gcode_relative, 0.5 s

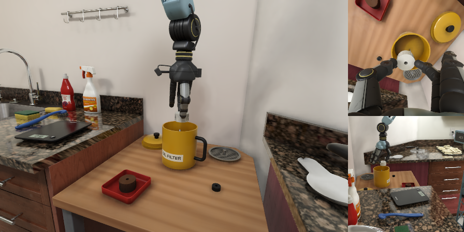R 531 -567 229, 3 0 -100, 100 8 3, 44, tips 0 -35 176, 30 103 174, 0 32 178, -30 95 175. Camera -112 -523 368, 97 -2 -25, -2 -100 3

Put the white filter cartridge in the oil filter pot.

G91 G1 X16.0 Y5.2 Z-36.0 A-0.3 B-0.1 C-1.5 S29.5
